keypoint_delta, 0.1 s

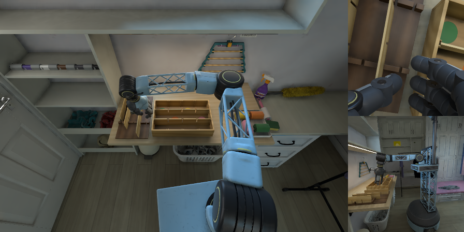R -189 759 634, 9 96 25, 98 -13 17, 10, tips 0 -17 176, 30 15 178, 0 16 178, -30 15 178. Base. Camera 891, 0 78 62, 100 0 0

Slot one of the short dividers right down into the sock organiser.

R474506505498506479508506474t500500500i500500501m500500500r500500500
